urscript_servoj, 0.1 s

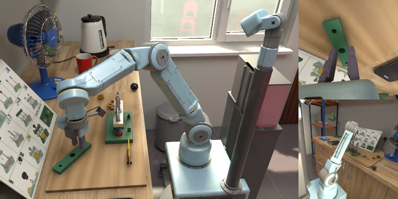R joints 1 27 42 80 -47 96 -43, 520 228 64, 0 0 -100, -83 57 0, 23. Torso joints 327. Base. Camera 358 889 664, -8 -84 -54, -100 8 1
servoj([0.0199, 0.4652, 0.7399, 1.4035, -0.8174, 1.6669, -0.7515])
rq_move(174)
set_torso([0.327])
set_base([0.000, 0.000, 0.0000])

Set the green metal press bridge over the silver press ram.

servoj([0.0205, 0.4666, 0.7398, 1.4097, -0.8149, 1.6580, -0.7464])
set_base([0.000, 0.000, 0.0001])
